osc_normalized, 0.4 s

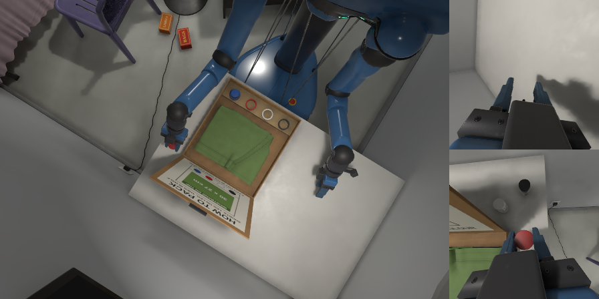R 671 -235 107, 52 7 -85, 13 -99 0, 35. L 513 380 103, 60 19 -78, -75 -22 -63, 44. Base. Camera 632 -10 1445, -4 -2 -100, -52 86 0

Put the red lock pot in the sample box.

[-0.297, 0.173, 0.061, 0.000, 0.000, 0.000, 0.32, 0.000, 0.000, 0.000, 0.000, 0.000, 0.000, 0.07, 0.000, 0.000, 0.000]
